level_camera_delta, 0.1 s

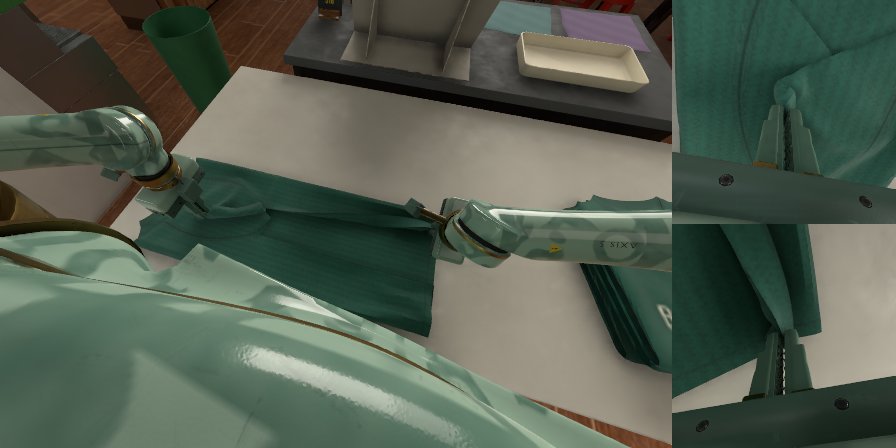R 224 455 209, 14 89 43, 25 -45 86, 4. L -304 440 248, 0 100 -1, 29 0 96, 4. Base. Head 24 64. Camera 488, 0 90 44, 100 0 0

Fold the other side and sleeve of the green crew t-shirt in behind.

R499502499499500500502 L500510498499500501502 B500500500
